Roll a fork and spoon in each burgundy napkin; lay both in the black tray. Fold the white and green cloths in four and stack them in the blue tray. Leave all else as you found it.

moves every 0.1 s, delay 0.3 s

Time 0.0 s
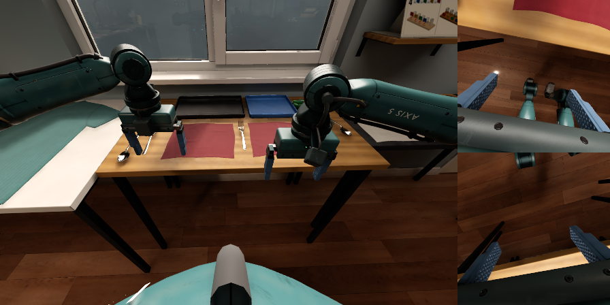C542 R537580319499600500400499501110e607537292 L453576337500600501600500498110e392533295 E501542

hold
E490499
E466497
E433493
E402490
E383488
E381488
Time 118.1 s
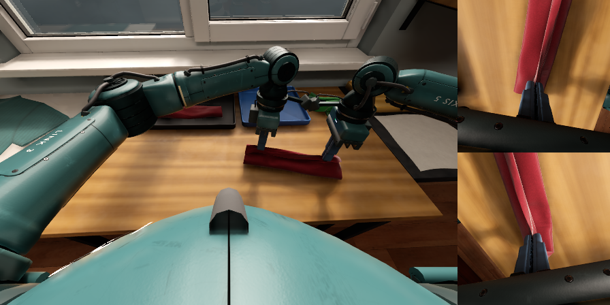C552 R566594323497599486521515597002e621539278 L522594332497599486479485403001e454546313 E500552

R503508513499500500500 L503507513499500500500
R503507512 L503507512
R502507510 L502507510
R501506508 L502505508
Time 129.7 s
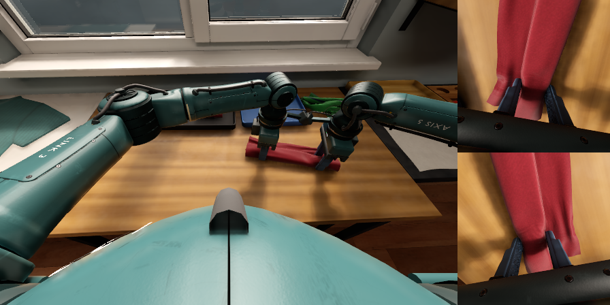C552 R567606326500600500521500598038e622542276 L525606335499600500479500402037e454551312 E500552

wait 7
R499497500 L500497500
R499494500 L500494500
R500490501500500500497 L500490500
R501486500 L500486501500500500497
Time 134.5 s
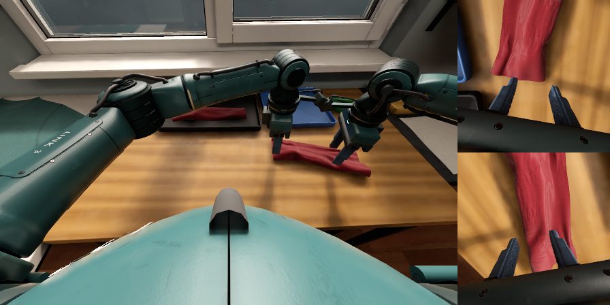C552 R575594324500600501523499597057e627537268 L536594334514599497477500403060e458547312 E500552

R517502496500501500500 L521500497498501494500
R513506497 L517504498499501495500
R508511498500501500500 L512509498500501496500
R503515499 L506514499
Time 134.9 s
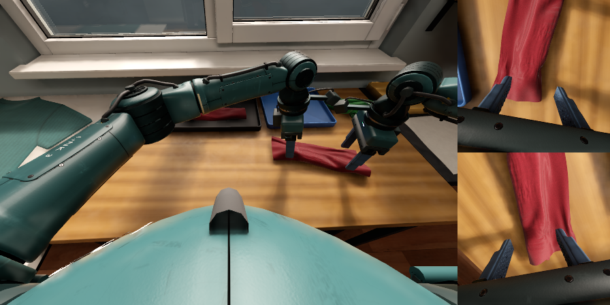C552 R584594323500600501525499597068e629537262 L546594332524597494475500403068e463549310 E500552

R501517500 L502518500
R500517500 L500518500
R499515500 L500516500e499505499
R499511500 L500512500
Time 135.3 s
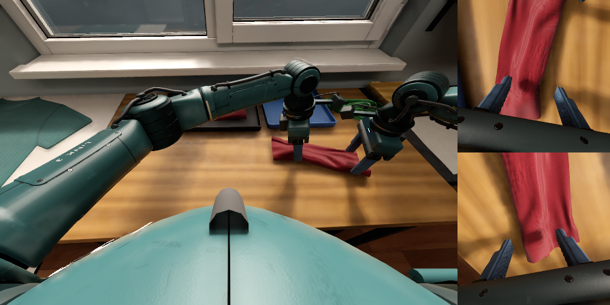C552 R587600322500600501526499597068e630539260 L550599332528596493474501403068e465553309 E500552

R500507500 L499508501
L499504500
R500501500
hold
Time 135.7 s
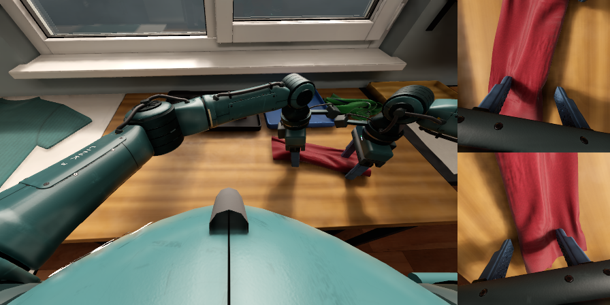C552 R586605322500600501526499597068e630540261 L550605332528596493474501403068e465554308 E500552

L500500500499500500500
hold
hold
R500500500500500500493 L501500500500500500493
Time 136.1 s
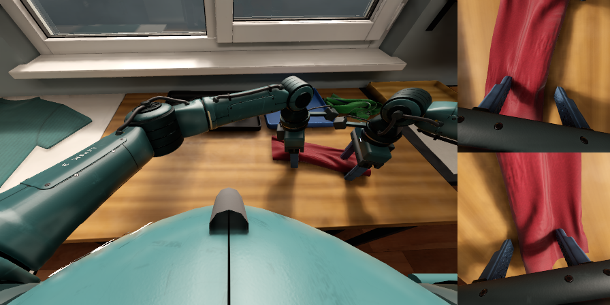C552 R586606322500600501526499597068e630540261 L550606332528596493474501403068e465555308 E500552

hold
R500500501
R500500501500500500493 L500500500500500500493
hold
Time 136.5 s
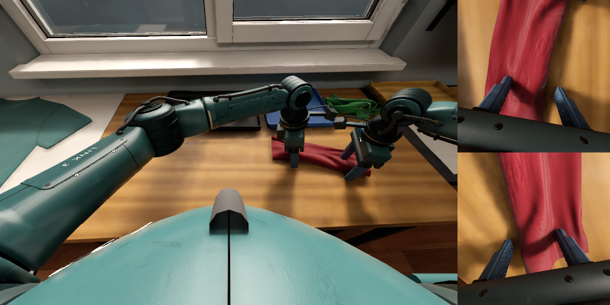C552 R586606322500600501526499597064e630540261 L550606332528596493474500403064e465555308 E500552

R500500500500500500493 L500500500500500500493
hold
R500500500500500500493 L500500500500500500493
hold
